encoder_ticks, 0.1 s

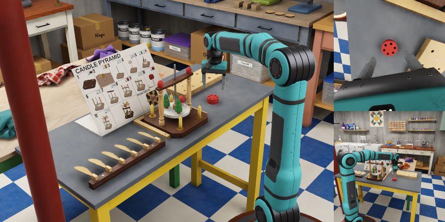R joints 27 -2 106 -1 75 35, 572 -258 84, 1 -2 -100, 88 48 0, 77. Base. Camera -463 1129 904, 61 -63 -48, -73 -68 -3
2350,2023,3254,2042,2900,2444,77,0,0,2048

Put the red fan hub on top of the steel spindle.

2354,2030,3271,2050,2887,2426,77,0,0,2048
